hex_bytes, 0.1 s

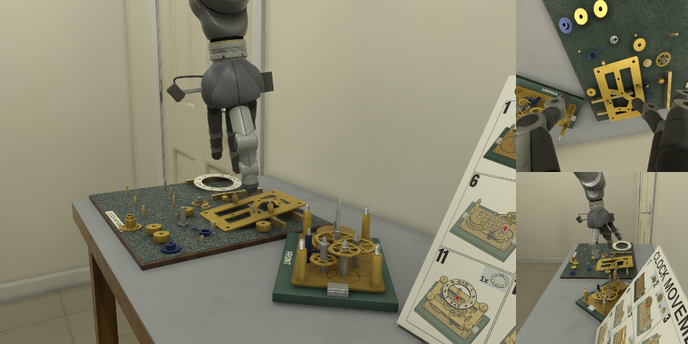R -24 156 702, 12 99 1, -19 1 98, 108, tips 0 -67 176, 30 122 159, 0 64 178, -30 124 157. Base. Camera 267, 0 22 97, 100 -1 0

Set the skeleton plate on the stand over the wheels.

7D28568127E880D71E49E800800800800800800800800800800800800800800800
